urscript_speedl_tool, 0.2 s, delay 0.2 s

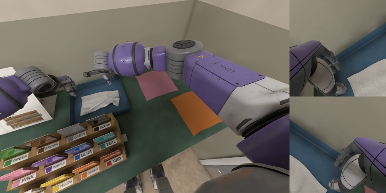R -216 429 420, 0 100 1, -39 -1 92, 31, tips 15 24 125, 21 70 126, 4 70 125, -13 70 122. L -396 427 336, -1 100 2, 40 2 -92, 31, tips 15 -23 124, 21 -70 125, 4 -70 125, -12 -70 122. Base. Head -15 55. Camera 542, 0 82 57, 100 0 0

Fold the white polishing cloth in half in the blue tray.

speedl(in_tool([-0.016, -0.024, 0.093, 0.05, -0.03, 0.26]), a=5) # right
rq_move(171) # right
set_thumb([0.000, 0.000, 0.000]) # right
set_index([0.000, 0.000, 0.000]) # right
set_middle([0.000, 0.000, 0.000]) # right
set_ring([0.000, 0.000, 0.000]) # right
speedl(in_tool([-0.002, -0.046, 0.089, -0.04, 0.01, 0.06]), a=5) # left
rq_move(170) # left
set_thumb([0.000, 0.000, 0.000]) # left
set_index([0.000, 0.000, 0.000]) # left
set_middle([0.000, 0.000, 0.000]) # left
set_ring([0.000, 0.000, 0.000]) # left
set_base([0.000, 0.000, 0.00])
set_head([0.00, 0.00])
